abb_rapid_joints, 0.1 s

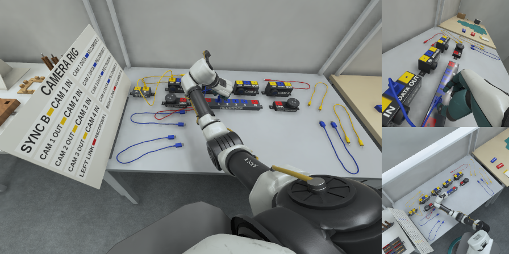R joints 41 13 63 -31 -98 113, 555 -474 857, 30 -17 -94, -50 -87 0, 16, tips 15 25 124, 15 69 125, 6 44 74, -10 40 66, -21 39 59. Torso joints 311. Base. Head -29 50. Camera 90 -41 1403, 52 -31 -80, -48 -88 3
MoveAbsJ [41.4,13.4,63.4,-31.2,-98.4,112.8], vmax, fine, tool0;
g_MoveTo 16.2;
Set_thumb [14.9,25.1,124.1];
Set_index [15.2,68.8,125.4];
Set_middle [6.4,43.8,74.1];
Set_ring [-9.8,40.0,65.9];
Set_little [-21.5,39.0,59.5];
Set_torso [311.1];
Set_base [0.0,0.0,0.0];
Set_head [-28.6,49.7];

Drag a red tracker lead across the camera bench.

MoveAbsJ [40.7,14.0,74.3,-30.3,-106.8,104.4], vmax, fine, tool0;
g_MoveTo 15.8;
Set_thumb [14.8,24.8,123.9];
Set_index [15.3,68.6,125.9];
Set_middle [6.3,43.4,73.6];
Set_ring [-9.8,40.1,66.0];
Set_little [-21.1,39.5,59.7];
Set_base [0.1,0.1,0.0];
